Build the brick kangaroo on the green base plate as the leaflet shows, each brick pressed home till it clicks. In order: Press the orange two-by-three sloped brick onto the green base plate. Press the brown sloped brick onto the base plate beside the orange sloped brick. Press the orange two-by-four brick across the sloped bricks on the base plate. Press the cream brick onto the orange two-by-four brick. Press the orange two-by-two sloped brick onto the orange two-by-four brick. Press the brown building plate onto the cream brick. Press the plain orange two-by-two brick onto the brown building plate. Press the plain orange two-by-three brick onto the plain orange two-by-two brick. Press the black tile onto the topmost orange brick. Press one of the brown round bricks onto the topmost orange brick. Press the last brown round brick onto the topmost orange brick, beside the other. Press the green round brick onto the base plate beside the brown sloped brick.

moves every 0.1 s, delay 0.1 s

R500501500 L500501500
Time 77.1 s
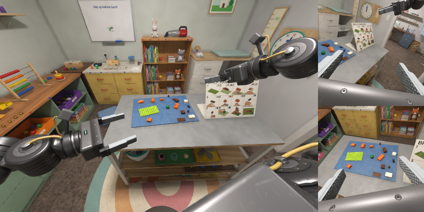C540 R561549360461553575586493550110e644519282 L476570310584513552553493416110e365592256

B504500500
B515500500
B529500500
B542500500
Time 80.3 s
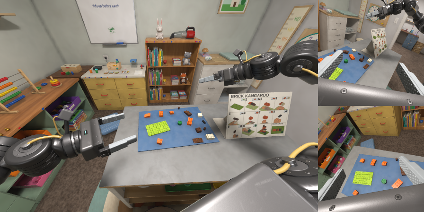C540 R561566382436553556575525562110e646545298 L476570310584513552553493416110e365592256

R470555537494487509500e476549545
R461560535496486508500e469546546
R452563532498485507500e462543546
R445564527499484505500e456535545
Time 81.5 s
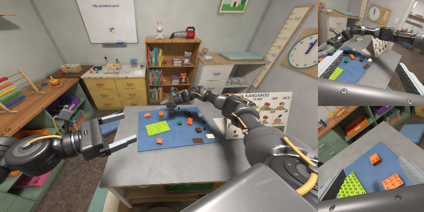C540 R498631406412547503516525595110e591583347 L476569310584513552553493416110e365591256

R465519501512488495500
R471514502512490495500
R477510502510491496500
R483506502508493496500
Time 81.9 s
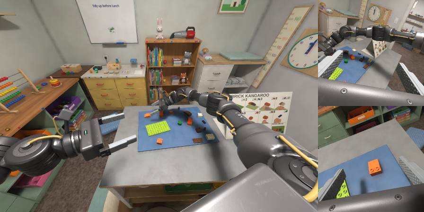C540 R485638406415552497502510600110e572581352 L476570310584513552553493416110e365591256

R488504502506495497500
R493503501504497499500
hold
hold
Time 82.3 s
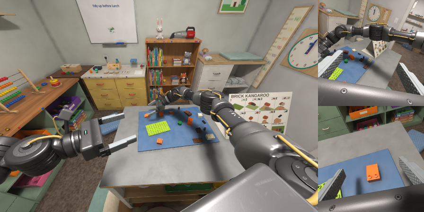C540 R479640407417556495494500600110e564580353 L476570310584513552553493416110e365591256

hold
hold
R498503499500500499460
R496506499500500499460
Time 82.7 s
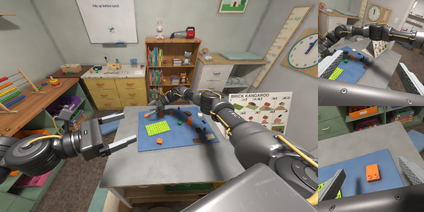C540 R479640407417556495494500600110e564580353 L476570310584513552553493416110e365591256

R493510498500500500460
R492514498500500500460
R491517498500499500460
R492518498500499500473
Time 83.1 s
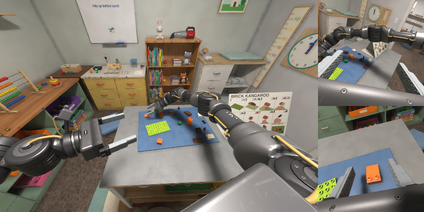C540 R476644406417556495494500600062e561582353 L476570310584513552553493416110e365591256

R494517498
R497516499
R499513500
R500509500
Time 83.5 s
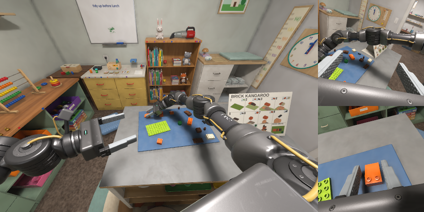C540 R474650405417556494493500600042e555585352 L476570310584513552553493416110e365591256

R500504501
hold
hold
hold
R500501500501500500478
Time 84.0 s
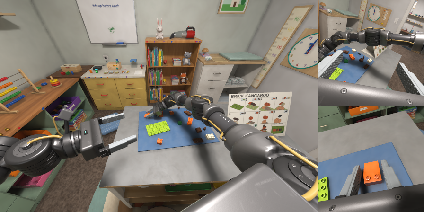C540 R474652406417556494493500600042e554586351 L476570310584513552553493416110e365591256

hold
R500501500500500500500
hold
hold
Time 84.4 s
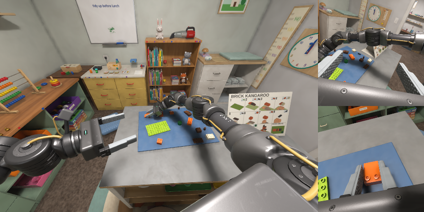C540 R474652406417556495493500600031e554586351 L476570310584513552553493416110e365591256

hold
R501497498
R502491494500499500500
R506487483500496500500
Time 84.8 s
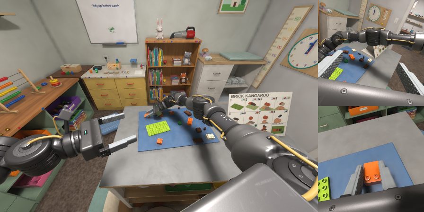C540 R475651405417556494493500600031e555586351 L476570310584513552553493416110e365591256

R511488468500492500500
R516492455500489500500
R519495446499487500500
R519498446499487500500
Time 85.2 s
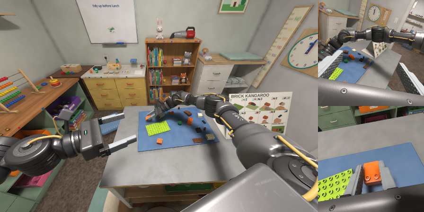C540 R479646391419557485482499598031e570583352 L476570310584513552553493416110e365591256

R518501449499488500500
R514503461500491500500
R509505476499494500500
R504506489
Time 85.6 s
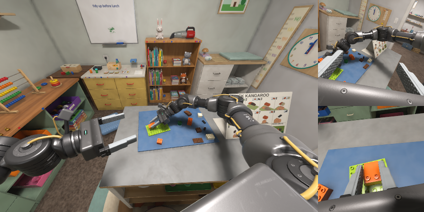C540 R486646373422557474468499595031e584583349 L476570310584513552553493416110e365592257

R501506496
hold
R499502500
hold
hold
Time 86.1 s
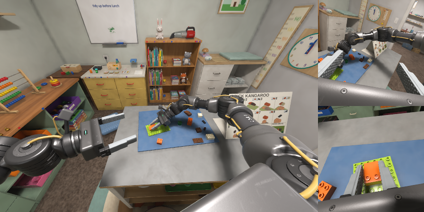C540 R487647371422556472467501594031e585583349 L476570310584513552553493416110e365591256

hold
hold
hold
R500502501
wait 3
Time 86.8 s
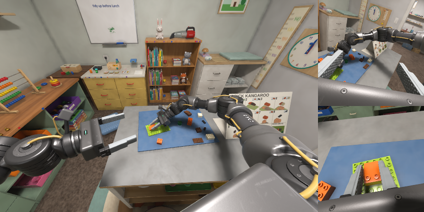C540 R487648371422556472467501594031e584583349 L476570310584513552553493416110e365591256

R501501499
R501502499
R500504499
R500504499500499500500
R500505500
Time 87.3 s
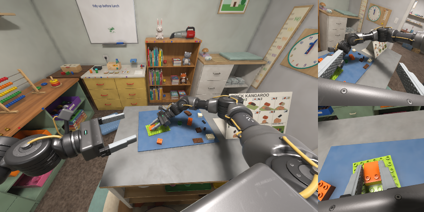C540 R487648371422556472467500594031e585584349 L476570310584513552553493416110e365591256

R500505500
R500507500501500500500
R500509500501500499500
R501512500
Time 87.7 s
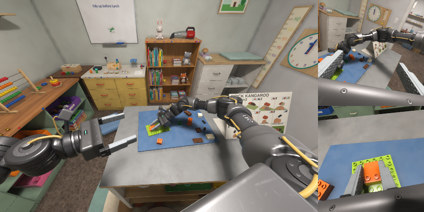C540 R487649371422556472466499594031e584584349 L476570310584513552553493416110e365592257

R501516500500500497500
R501516500
hold
hold
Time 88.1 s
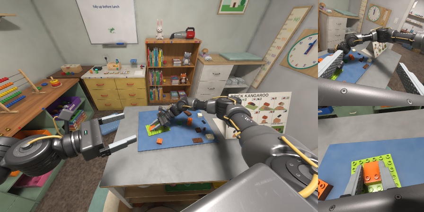C540 R487650372422556472466499594031e583585350 L476570310584513552553493416110e365592257

hold
R501509500500500498500
R501504500499500499500
R501502500
R500501500
R500501499500500500500
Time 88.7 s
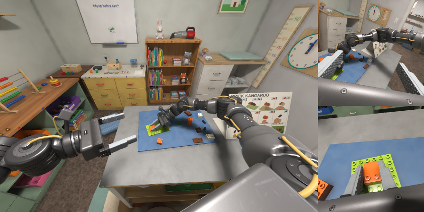C540 R487650371422556472466500594031e584585349 L476570310584513552553493416110e365591257

R500501499500500500510
R500501500500500500509
hold
R500501500
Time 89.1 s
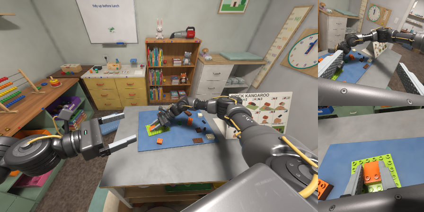C540 R487650371422556472466500594033e584585349 L476569310584513552553493416110e365591257

R500500500
R500494500
R502486501500501500500
R507482504501504498500
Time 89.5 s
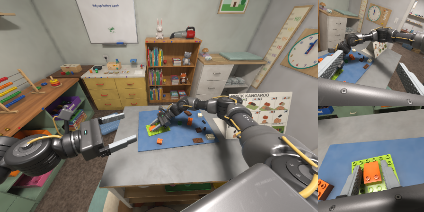C540 R487649371422556472466500594040e584584349 L476569310584513552553493416110e365591256

R513483509501508496503
R521491514501512495500
R528498518501515493500
R532502520501517492500
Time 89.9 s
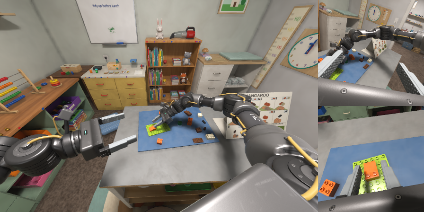C540 R492643375423560481476500597043e592580347 L476569310584513552553493416110e365591257

R532503521501518491500
R532503520501518492500
R533503521500518492500
R534503520499518491500
